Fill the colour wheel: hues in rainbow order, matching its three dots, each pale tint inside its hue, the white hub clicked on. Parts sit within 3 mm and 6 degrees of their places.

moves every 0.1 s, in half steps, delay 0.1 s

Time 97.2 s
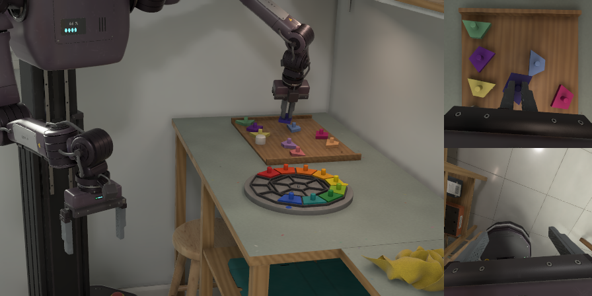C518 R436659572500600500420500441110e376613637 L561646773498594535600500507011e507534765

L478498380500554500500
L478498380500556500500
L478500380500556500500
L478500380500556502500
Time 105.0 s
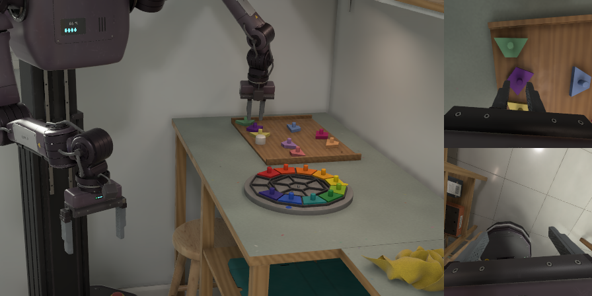C518 R436659572500600500420500441110e376613637 L537652786499598518600501505028e491524776

hold
L500510502
L501524504
L501524504
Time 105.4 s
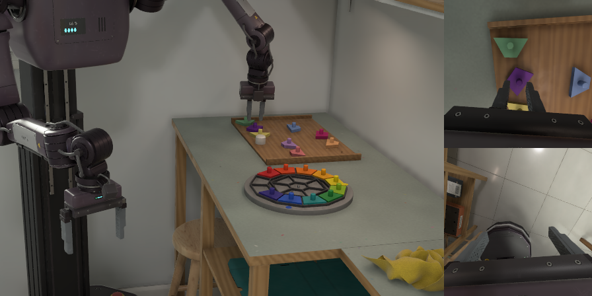C518 R436659572500600500420500441110e376613637 L537653786499598518600500505028e492525776

L497518504
L496510501
L498504502500500500472
L498502502
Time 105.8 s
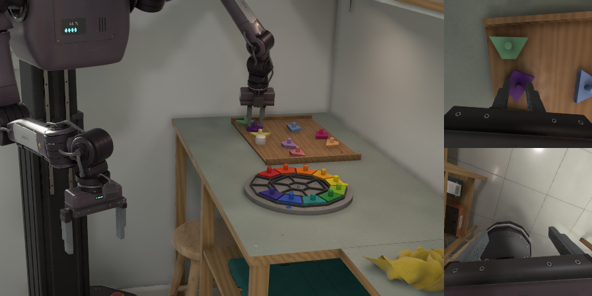C518 R436659572500600500420500441110e376614637 L537658787499598518600500505028e494527775

hold
hold
hold
hold
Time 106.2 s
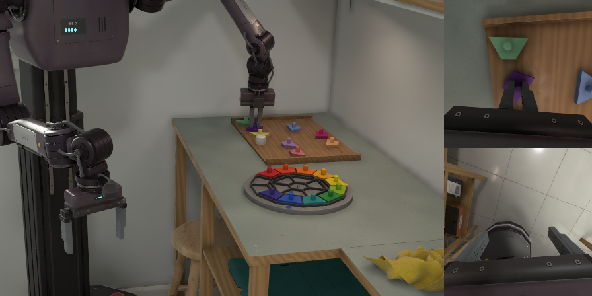C518 R436659572500600500420500441110e376614637 L537658787499598518600500505012e495527774

L498494500
L498474500500502500500
L497452495500508500500
L496446469500524500500e470470511
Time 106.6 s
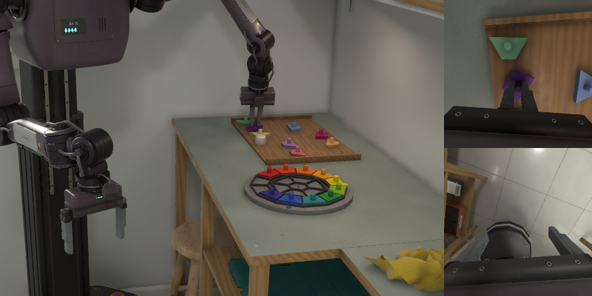C518 R436659572500600500420500441110e376614637 L537656787499598518600500504011e494526775

L494452436500540500500
L495472407500552500500
L495490387500560500500
L494498377498564500500
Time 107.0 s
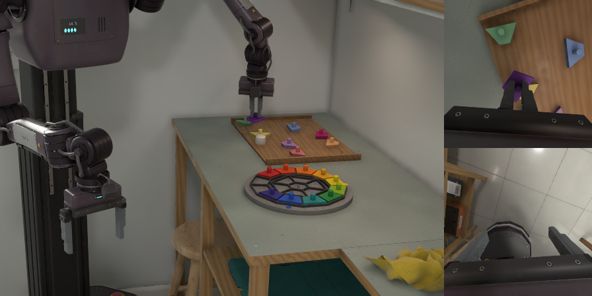C518 R436659572500600500420500441110e376614637 L536647774504598517597500476011e489520776

L494500379498564500500
L492500379500562500500e531520487
L492498379500562500500e535526484
L494498377498562500500e541530479
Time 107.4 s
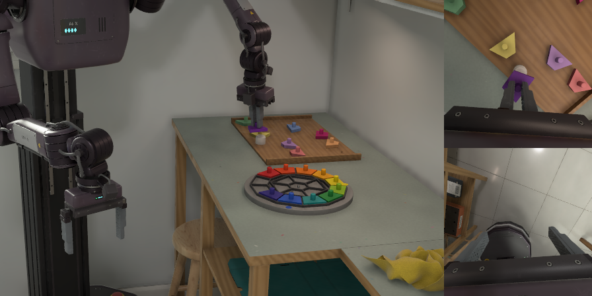C518 R436659572500600500420500441110e376614637 L535647746511598513574500433011e494521773

L492500377498562500500e546536474
L492498379500564500500e549542468
L492498379500564500500
L492498379500562500500
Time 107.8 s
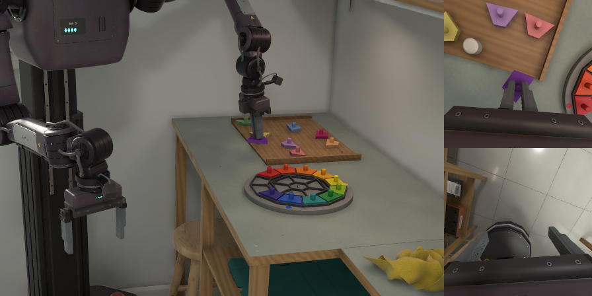C518 R436659572500600500420500441110e376614638 L534647719516599506534500406011e504528768

L494498379500562500500
L494498377498562500500
L492498377498562500500
L492498379498562498500
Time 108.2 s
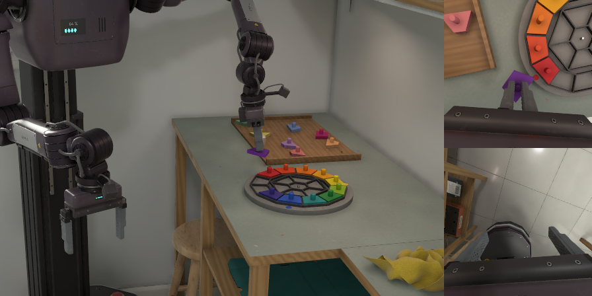C518 R436659572500600500420500441110e376614638 L533647691517599498485500401011e515540757

L493498383500560498500
L493498393500554500500
L493502407500548500500e524532427
L493512428498538500500e517520442
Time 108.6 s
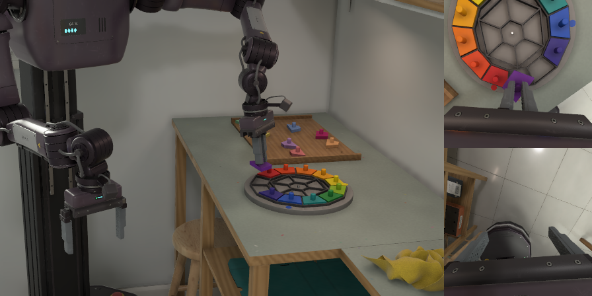C518 R436659572500600500420500441110e376614638 L532647665514599490443500418011e523551741

L493520448498528500500
L495526473498514500500
L497528493
L498518502
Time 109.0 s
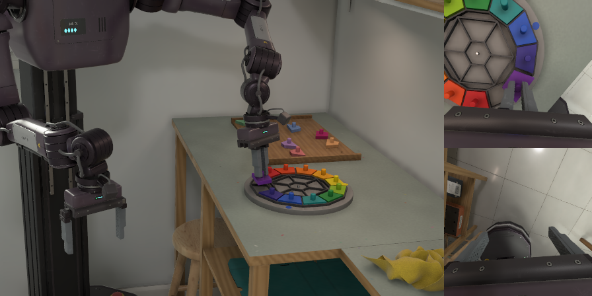C518 R436659572500600500420500441110e376614638 L531651653512598487426500433011e525555731

hold
hold
hold
L498502500
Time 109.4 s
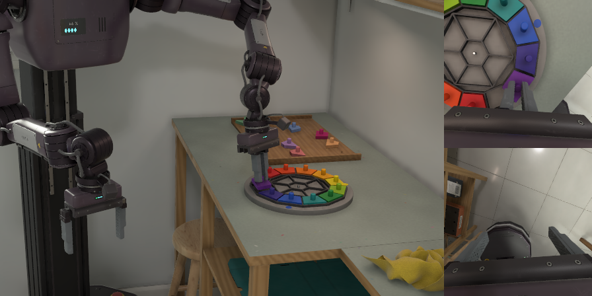C518 R436659572500600500420500441110e376614638 L531654653512598487426500432011e525556731

L498508500
L498510502
L498508502
L498508502
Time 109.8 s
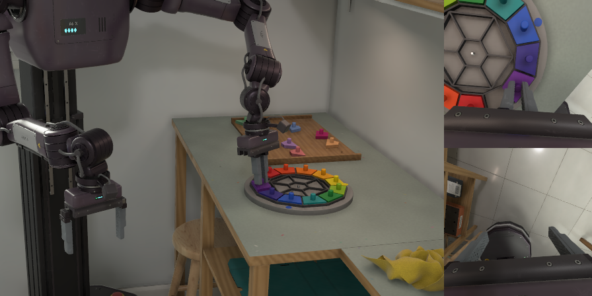C518 R436659572500600500420500441110e376614638 L531656653512598487426499432012e525557730

L498506502
L498502502
hold
hold
L498500502502500500517
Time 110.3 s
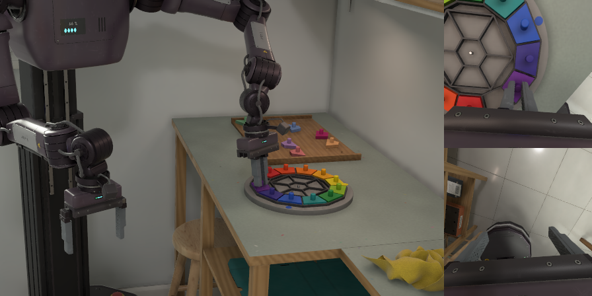C518 R436659572500600500420500441110e376613638 L531657653512598487426500432011e525557730

hold
hold
hold
hold
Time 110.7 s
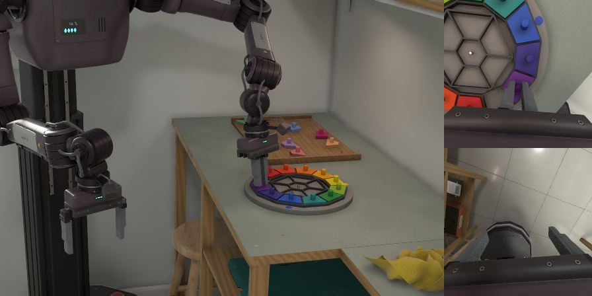C518 R436659572500600500420500441110e376614638 L531657653512599487426500432015e525558730

hold
L498498500
hold
L498486502
L499464504
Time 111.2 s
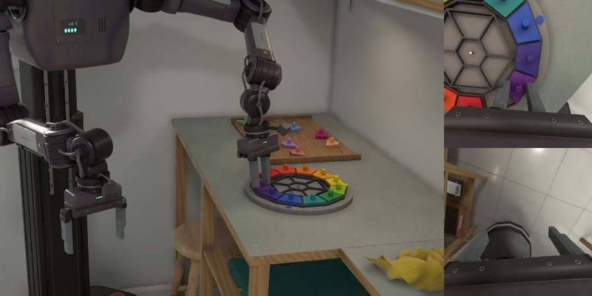C518 R436659572500600500420500441110e376614638 L531657653511599488426500432028e525558730

L508454522
L523464551
L536478580
L543490597
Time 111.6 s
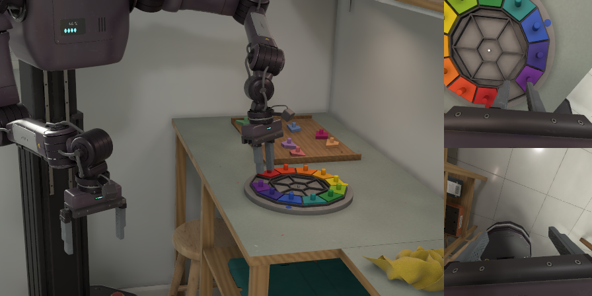C518 R436659572500600500420500441110e376614638 L535649661512599487426500432028e524553736

L548498604
L550498605
L550498605
L547498606
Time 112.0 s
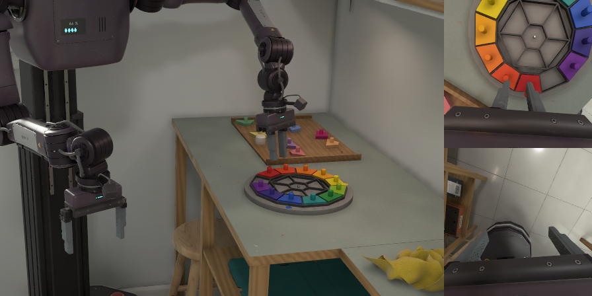C518 R436659572500600500420500441110e376614638 L547649684512599487426500432028e518544752

L549498609
L549498607
L550498605
L549498607e482486519
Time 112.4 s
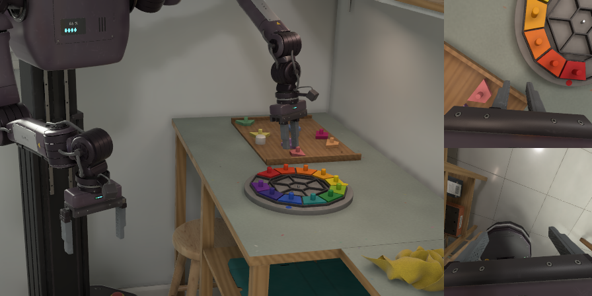C518 R436659572500600500420500441110e376613638 L558649708511599488426500432028e511535761

L549498607
L550498605
L549498607
L547498606
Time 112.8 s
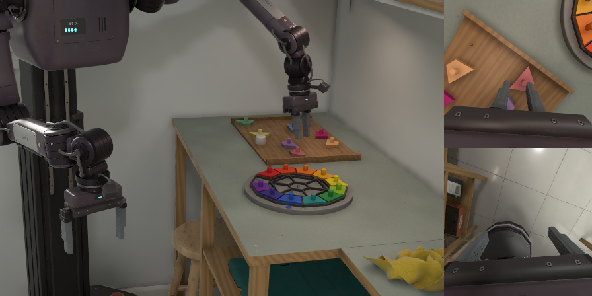C518 R436659572500600500420500441110e376613638 L570649732511599488426500432028e508532764

L548498604
L548498602
L543498596
L539498587
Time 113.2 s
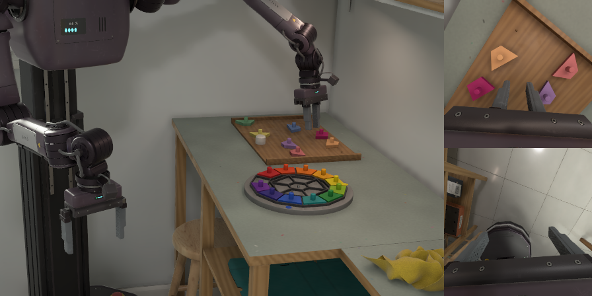C518 R436659572500600500420500441110e376613638 L581649755511599487426500432028e510534762

L533500573
L528504560
L520508544
L511514530
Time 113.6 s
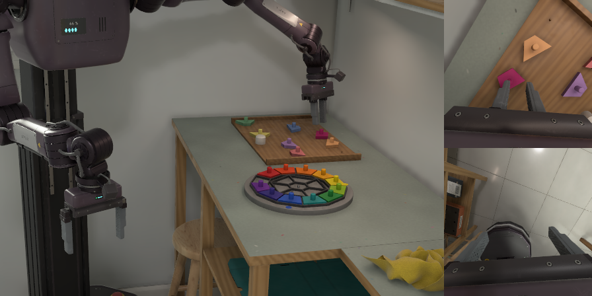C518 R436659572500600500420500441110e376613638 L589650770511599487426500432028e514541757

L503512517
L499504506
hold
hold
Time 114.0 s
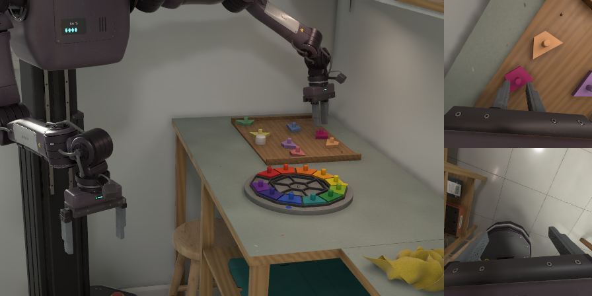C518 R436659572500600500420500441110e376613638 L590652773511599488426500432028e516545754

L500512498
L503526494
L501526494
L500518498
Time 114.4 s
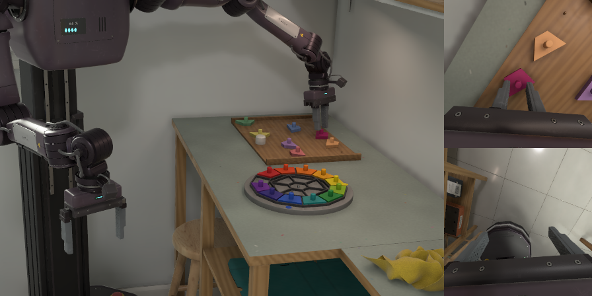C518 R436659572500600500420500441110e376613638 L591656773511599488426500432028e517548753

L498510500
L496504497498500500471
L496500499
hold
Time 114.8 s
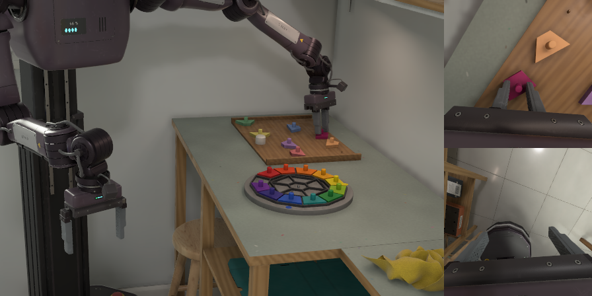C518 R436659572500600500420500441110e376613638 L591659772511599487426499432028e517552751

hold
hold
hold
L498494500
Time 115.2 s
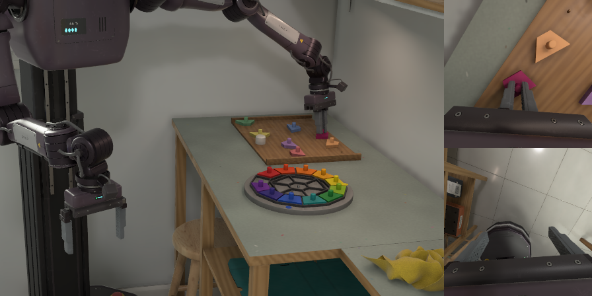C518 R436659572500600500420500441110e376613638 L591659772511599487426499432011e517552751

L498472500
L495450495500498498500
L479444472
L460452442
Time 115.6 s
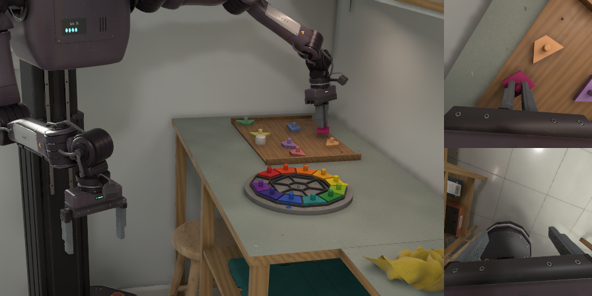C518 R436659572500600500420500441110e376613638 L591652771512598487427500432011e517547754

L446468417500502502500e468454543
L441486400
L439498391500504502500
L437500393
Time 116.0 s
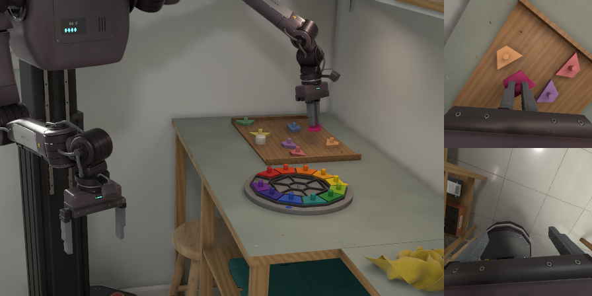C518 R436659572500600500420500441110e376613638 L580647751512598487426500433011e509535763

L437498393500502500500
L437498393500504500500
L438498393
L437498393498504500500
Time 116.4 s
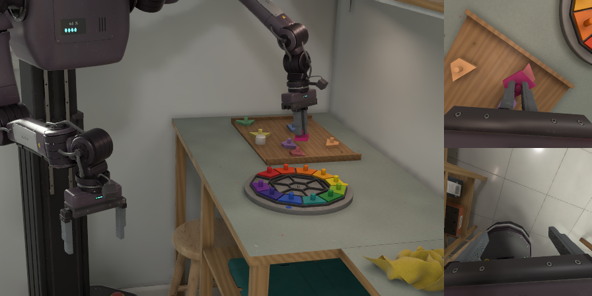C518 R436659572500600500420500441110e376613638 L566647727511599488424500434011e506532766

L437498393498504500500
L438498393500504500500
L438498393500504502500
L438500393500504502500
